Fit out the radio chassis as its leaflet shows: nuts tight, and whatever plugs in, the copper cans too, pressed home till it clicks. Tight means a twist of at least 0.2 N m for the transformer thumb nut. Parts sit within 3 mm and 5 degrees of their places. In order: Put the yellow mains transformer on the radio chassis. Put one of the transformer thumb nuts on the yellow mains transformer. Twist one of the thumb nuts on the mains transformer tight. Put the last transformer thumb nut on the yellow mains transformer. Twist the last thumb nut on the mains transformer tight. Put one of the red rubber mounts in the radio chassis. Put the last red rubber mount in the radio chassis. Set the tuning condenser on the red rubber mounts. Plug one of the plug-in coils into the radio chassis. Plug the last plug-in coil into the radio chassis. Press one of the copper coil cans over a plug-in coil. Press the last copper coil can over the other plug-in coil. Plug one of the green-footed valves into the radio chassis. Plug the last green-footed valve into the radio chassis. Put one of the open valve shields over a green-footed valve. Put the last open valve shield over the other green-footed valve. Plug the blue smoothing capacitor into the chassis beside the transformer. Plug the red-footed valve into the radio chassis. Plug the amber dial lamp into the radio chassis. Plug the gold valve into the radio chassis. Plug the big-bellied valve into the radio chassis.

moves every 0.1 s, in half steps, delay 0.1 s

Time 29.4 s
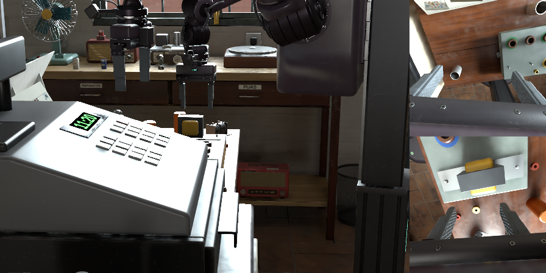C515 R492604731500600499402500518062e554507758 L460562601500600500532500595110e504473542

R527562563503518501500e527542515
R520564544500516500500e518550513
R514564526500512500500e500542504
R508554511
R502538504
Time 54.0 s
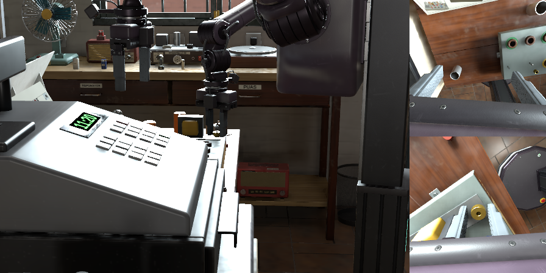C515 R505620717500600500585500448031e556519760 L460562601500600500532500595110e504473542

hold
hold
hold
hold
R500500500501508502500
R500500500501546502500
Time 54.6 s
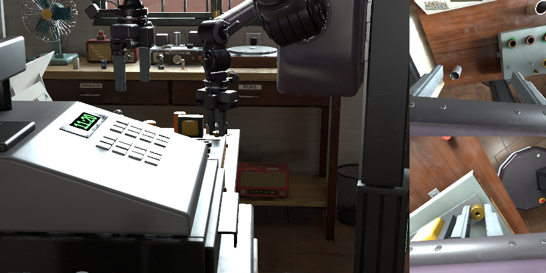C515 R506620717500600500585500447021e556519760 L460562601500600500532500595110e504473542

R500500500500588500500e497502499
R500500500502606499500
R500500500502608499500
R500500500500608500500
R500498500503610501500
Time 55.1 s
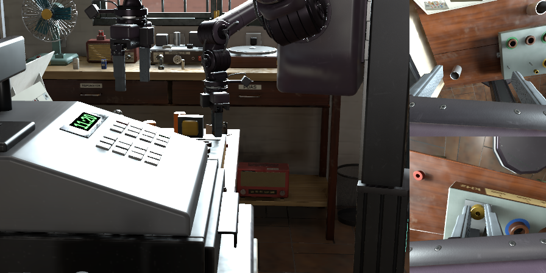C515 R506620717501600500515500401021e557521760 L460563601500600500532500595110e504473542

R500498500503610501500e498506501 Le497500504
R500498500500608500500
R501498502500608500500
R501498502502608499500
R501498502502610499500e496504500
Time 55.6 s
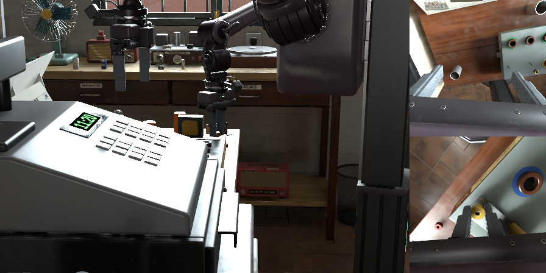C515 R506620717500600500422500438020e558524761 L460562601500600500532500595110e504473542

R500498500502610499500
R500498500502608499500
R500498500502608499500
R500498500502610499500e496502500
R500498500502610499500
